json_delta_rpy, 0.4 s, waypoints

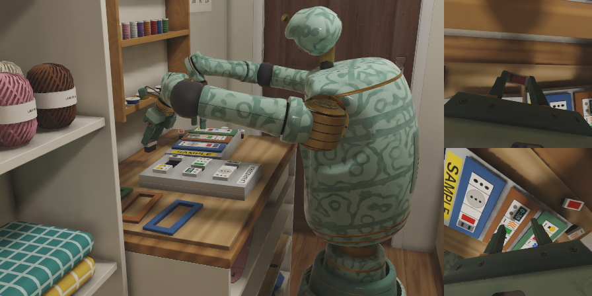R 574 -195 107, -1 0 -100, 76 -65 -1, 53. L 658 19 104, 49 -9 -87, -19 -98 -1, 43. Base. Camera 4 1291 532, 29 -90 -31, -95 -31 0

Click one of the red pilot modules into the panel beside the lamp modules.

{"right": {"position": {"x": 0.1, "y": 0.2, "z": -0.1}}, "left": {"position": {"x": -36.4, "y": 33.6, "z": 8.4}, "rotation": {"roll": -0.3, "pitch": 0.4, "yaw": -30.2}, "grip": 0.30}}
